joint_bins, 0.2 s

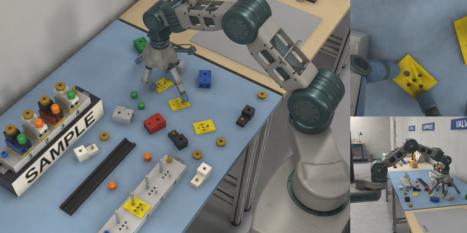R joints 51 -52 47 72 0 60 -78, 650 -123 18, 1 0 -100, 21 98 0, 39, tips 0 -29 157, 112 0 147, 0 30 156, -113 0 147. Torso joints 577. Base. Camera -19 742 1149, 37 -52 -77, -82 -57 0

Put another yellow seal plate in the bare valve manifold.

128 127 123 130 128 132 129 39 128 129 128 125 128 130 128 126 127 130 128 129 128 128 128 128
